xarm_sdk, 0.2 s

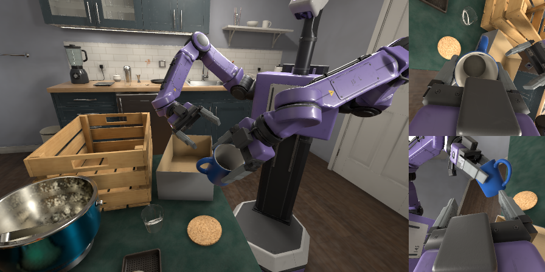R 535 -181 1013, 22 95 -22, 78 -31 -55, 94. L 611 -79 981, 6 -66 -75, -57 -64 51, 81. Camera 986 85 1225, -79 -47 -39, -52 85 3
right.set_servo_cartesian([535.1, -181.3, 1013.5, -111.8, -54.0, 4.7])
right.set_gripper_position(850)
left.set_servo_cartesian([610.8, -79.4, 980.5, 145.9, -24.6, -25.9])
left.set_gripper_position(734)

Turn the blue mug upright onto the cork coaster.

right.set_servo_cartesian([544.1, -189.0, 1011.3, -130.8, -53.5, 26.1])
left.set_servo_cartesian([623.2, -88.9, 951.0, 156.1, -27.4, -34.9])
left.set_gripper_position(643)
